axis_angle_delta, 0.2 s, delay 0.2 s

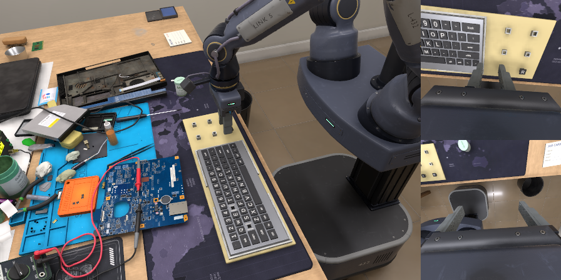R 392 -318 305, 0 0 -100, 0 -100 0, 110. L 470 32 65, 0 0 -100, 0 -100 0, 30. Base. Camera 634 619 596, -15 -71 -69, -97 26 -6

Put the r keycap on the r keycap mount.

right position: 0.0 0.0 0.0; rotation: 0.21 0.98 0.02 0.1
left position: -1.9 -7.4 -0.8; rotation: -0.97 0.24 -0.06 0.3
base: 0.0 0.0 0.0
